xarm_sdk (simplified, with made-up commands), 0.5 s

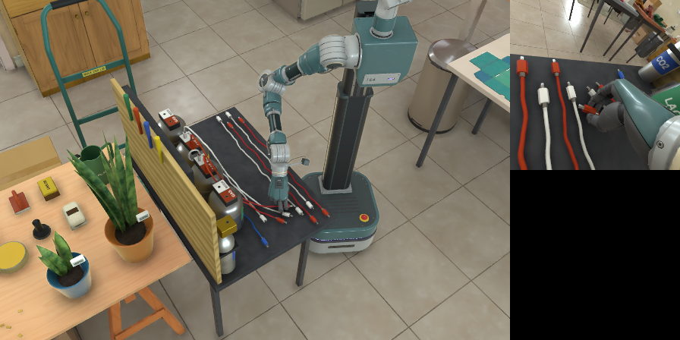R 353 -351 716, 2 11 -99, 98 -20 0, 10, tips 16 34 124, 24 60 126, 6 59 125, -10 43 56, -22 42 51. Base. Camera 1501 -564 2334, -64 5 -77, 7 100 1
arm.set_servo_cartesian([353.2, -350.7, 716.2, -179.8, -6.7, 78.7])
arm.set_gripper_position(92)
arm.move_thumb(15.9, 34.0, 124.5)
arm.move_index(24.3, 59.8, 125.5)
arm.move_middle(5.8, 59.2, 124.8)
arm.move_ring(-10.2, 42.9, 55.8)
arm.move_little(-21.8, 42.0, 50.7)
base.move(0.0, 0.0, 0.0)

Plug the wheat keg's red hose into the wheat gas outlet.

arm.set_servo_cartesian([353.2, -350.7, 715.8, -179.7, -6.7, 78.7])
arm.set_gripper_position(210)
arm.move_thumb(14.8, 27.4, 124.3)
arm.move_index(24.3, 64.7, 125.5)
arm.move_middle(6.9, 67.3, 124.9)
arm.move_ring(-10.1, 39.9, 65.8)
arm.move_little(-21.8, 40.1, 56.0)
